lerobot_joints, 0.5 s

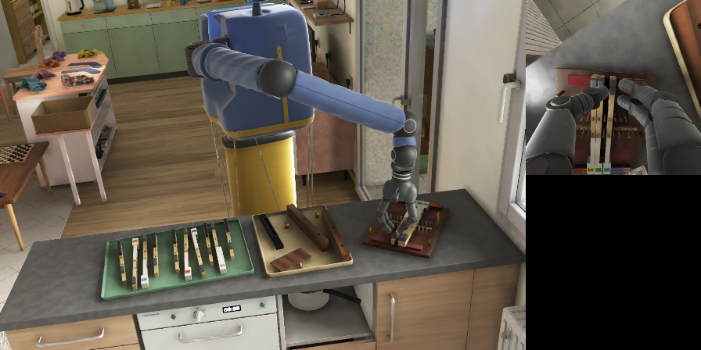R joints 97 -12 -119 72 -69 14 -53, 768 243 83, 3 -10 -99, -68 -74 6, 15, tips 0 -20 176, 15 18 178, -15 18 178. Torso joints 858. Base. Camera 2220 -521 1131, -87 19 -45, 26 96 -8
{"j1.pos": 97.5, "j2.pos": -11.6, "j3.pos": -118.9, "j4.pos": 72.0, "j5.pos": -68.7, "j6.pos": 13.6, "j7.pos": -53.5, "grip.pos": 10, "thumb_x.pos": 0.0, "thumb_y.pos": -19.9, "thumb_z.pos": 176.4, "index_x.pos": 15.2, "index_y.pos": 17.8, "index_z.pos": 177.8, "middle_x.pos": -15.2, "middle_y.pos": 18.0, "middle_z.pos": 178.1, "t1.pos": 857.6, "forward.pos": 0.0, "left.pos": 0.0, "turn_left.pos": 0.0}

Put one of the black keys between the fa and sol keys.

{"j1.pos": 101.0, "j2.pos": -7.1, "j3.pos": -116.8, "j4.pos": 79.1, "j5.pos": -69.8, "j6.pos": 13.4, "j7.pos": -53.3, "grip.pos": 13, "thumb_x.pos": 0.0, "thumb_y.pos": -21.9, "thumb_z.pos": 176.4, "index_x.pos": 15.2, "index_y.pos": 19.8, "index_z.pos": 177.8, "middle_x.pos": -15.2, "middle_y.pos": 20.0, "middle_z.pos": 178.1, "t1.pos": 857.5, "forward.pos": 0.0, "left.pos": -0.1, "turn_left.pos": 0.0}
